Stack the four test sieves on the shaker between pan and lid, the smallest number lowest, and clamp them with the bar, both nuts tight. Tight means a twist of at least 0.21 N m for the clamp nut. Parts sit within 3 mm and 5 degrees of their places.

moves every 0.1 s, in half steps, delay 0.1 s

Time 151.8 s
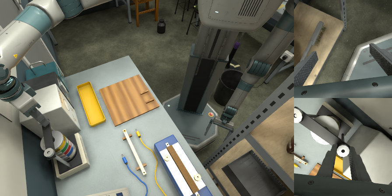C555 R402642324499600500417499556029e429571405 L622806370477588459412499547128e648664416

R502498502
R502500502
R502502502
R502504502
R502504502498500500500
R502504502
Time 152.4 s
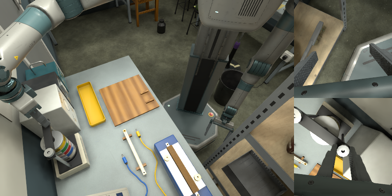C555 R402643324499600500417499556029e429571405 L622806370477588459412499547128e649664416

hold
R502506502
hold
hold
R502504502
hold
R502502502502500502500
R502498502500500500500
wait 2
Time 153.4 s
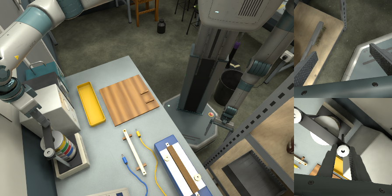C555 R402643324499600499417500556029e429571405 L622806370477588459412499547128e648664416

hold
hold
R502498500500532500500
R502498500500566500500
R502498500500604500500
R502498500500630500500
